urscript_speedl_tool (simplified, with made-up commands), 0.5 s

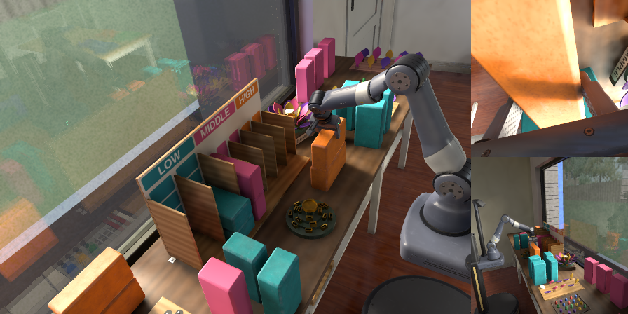R 256 870 1235, 23 91 35, -85 1 53, 67. Base. Camera 1094, -9 60 80, 99 16 0

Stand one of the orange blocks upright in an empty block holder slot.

speedl(in_tool([-0.014, 0.000, -0.030, 0.00, 0.00, 0.00]), a=5)
rq_move(134)
set_base([0.000, 0.000, 0.000])
